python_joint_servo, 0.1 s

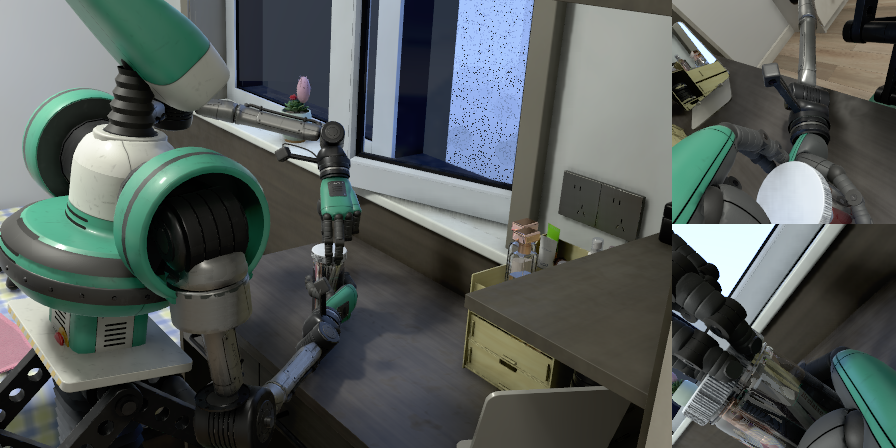R joints 12 5 -36 86 133 -12 -37, 488 136 80, 14 99 6, 99 -14 2, 27, tips 15 21 123, 21 68 124, 4 59 124, -12 64 121, -27 77 108. L joints 103 41 -105 85 132 -72 -83, 486 111 154, 0 0 -100, 44 90 0, 82, tips 15 2 124, 24 -95 126, 7 -96 125, -10 -40 66, -22 -39 59. Torso joints 230. Base. Camera -364 -1079 781, 55 75 -37, 82 -58 3
right.servo_j([0.201, 0.081, -0.630, 1.496, 2.329, -0.209, -0.638])
right.gripper.move(0.027)
right.move_thumb(0.015, 0.021, 0.123)
right.move_index(0.021, 0.068, 0.124)
right.move_middle(0.004, 0.059, 0.124)
right.move_ring(-0.012, 0.064, 0.121)
right.move_little(-0.027, 0.077, 0.108)
left.servo_j([1.797, 0.723, -1.826, 1.481, 2.305, -1.248, -1.454])
left.gripper.move(0.082)
left.move_thumb(0.015, 0.002, 0.124)
left.move_index(0.024, -0.095, 0.126)
left.move_middle(0.007, -0.096, 0.125)
left.move_ring(-0.010, -0.040, 0.066)
left.move_little(-0.022, -0.039, 0.059)
torso.move(0.230)
base.move(0.000, 0.000, 0.000)

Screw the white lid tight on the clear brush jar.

right.servo_j([0.199, 0.077, -0.625, 1.492, 2.329, -0.215, -0.642])
right.gripper.move(0.013)
right.move_thumb(0.014, 0.049, 0.116)
right.move_index(0.020, 0.051, 0.120)
right.move_middle(0.005, 0.050, 0.121)
right.move_ring(-0.011, 0.058, 0.119)
right.move_little(-0.028, 0.076, 0.108)
left.servo_j([1.859, 0.876, -1.892, 1.711, 2.170, -0.924, -0.981])
left.gripper.move(0.083)
left.move_index(0.023, -0.095, 0.126)
left.move_little(-0.021, -0.039, 0.059)
